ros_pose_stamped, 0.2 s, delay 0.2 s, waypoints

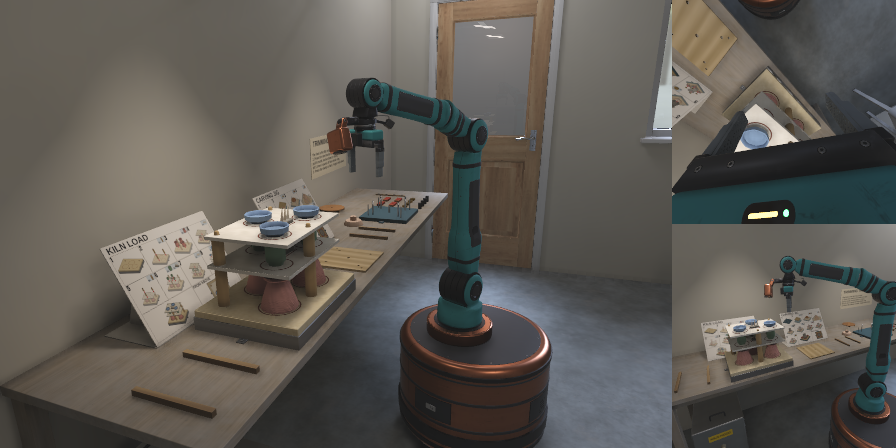R 454 345 412, 0 0 -100, -62 78 0, 110. Base. Camera 533 1759 648, 1 -96 -27, -100 0 -3
pose: {position: {x: 0.4541, y: 0.3445, z: 0.4119}, orientation: {x: 0.330, y: -0.944, z: 0.001, w: 0.000}}
gripper: {position: 0.1098}
base: {forward: 0.0000, left: 0.0000, turn_left: 0.000}

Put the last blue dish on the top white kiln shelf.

pose: {position: {x: 0.4516, y: 0.3433, z: 0.4127}, orientation: {x: 0.330, y: -0.944, z: -0.001, w: -0.001}}
base: {forward: -0.0004, left: -0.0005, turn_left: 0.000}
